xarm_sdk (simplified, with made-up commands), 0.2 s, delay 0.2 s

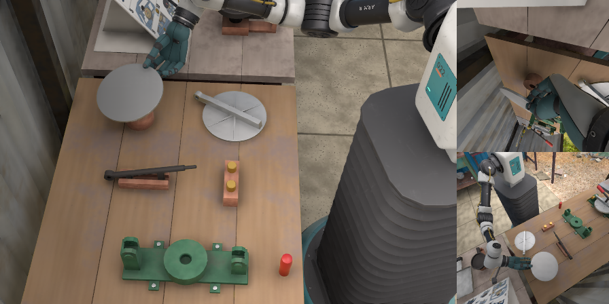R 612 -390 123, 71 70 6, 4 4 -100, 1, tips 17 39 124, 22 55 126, 4 54 124, -12 53 120, -28 51 109. Base. Camera 645 603 1148, -14 -56 -82, -98 22 1
arm.set_servo_cartesian([612.3, -390.5, 122.7, -86.8, 0.1, -45.2])
arm.set_gripper_position(5)
arm.move_thumb(16.7, 38.9, 123.7)
arm.move_index(21.6, 54.8, 125.8)
arm.move_middle(3.7, 54.0, 124.2)
arm.move_ring(-12.0, 52.7, 120.1)
arm.move_little(-27.9, 51.4, 109.3)
base.move(0.0, 0.0, 0.0)

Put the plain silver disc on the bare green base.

arm.set_servo_cartesian([612.3, -386.3, 125.2, -86.4, -0.1, -45.2])
arm.set_gripper_position(0)
arm.move_thumb(21.7, 78.6, 99.6)
arm.move_index(18.8, 29.9, 113.3)
arm.move_middle(4.4, 43.9, 120.2)
arm.move_ring(-12.1, 49.6, 119.1)
base.move(-1.4, 65.6, -0.1)
